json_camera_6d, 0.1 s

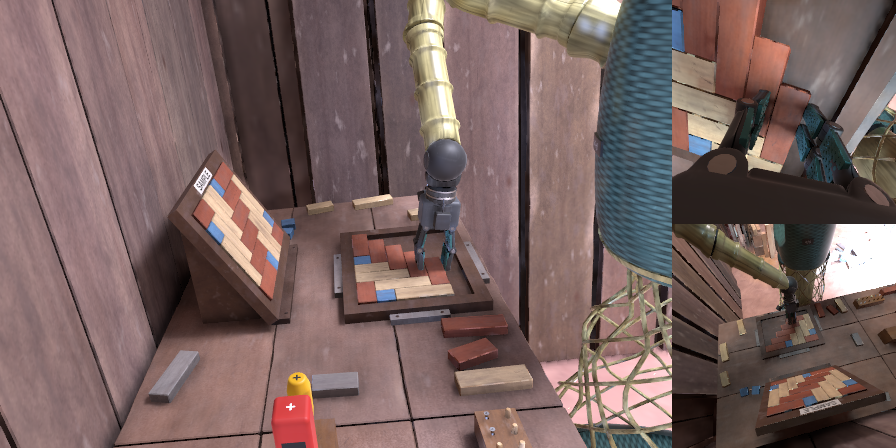R 218 77 1207, -3 91 42, 100 2 3, 47. Base. Camera 642, -10 -90 -42
{"arm": {"position": [0.218, 0.077, 1.207], "rotation": [-0.021, -0.421, 0.907, 0.999, 0.022, 0.033], "gripper": 0.047}, "base": [0.000, 0.000, 0.000]}

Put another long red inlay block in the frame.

{"arm": {"position": [0.218, 0.070, 1.203], "rotation": [-0.021, -0.420, 0.907, 0.999, 0.022, 0.033], "gripper": 0.053}, "base": [0.000, 0.000, 0.000]}
